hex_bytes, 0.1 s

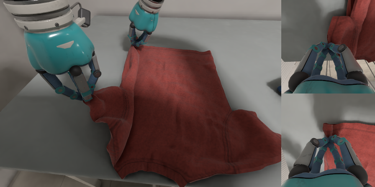R -18 208 427, -31 90 30, 56 43 -71, 0, tips 0 -6 124, 9 0 124, 0 4 122, -5 0 124. L -111 185 169, 1 100 0, 79 0 62, 1, tips 0 8 124, 8 0 125, 0 -6 125, -9 0 124. Base. Head 0 48. Camera 254, 0 74 67, 100 0 0

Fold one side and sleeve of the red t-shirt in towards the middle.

7F77FD81581580E7FBFFF8008008008008008008008008008008008008237D882E800800800FFF800800800800800800800800800800800800800800800800800
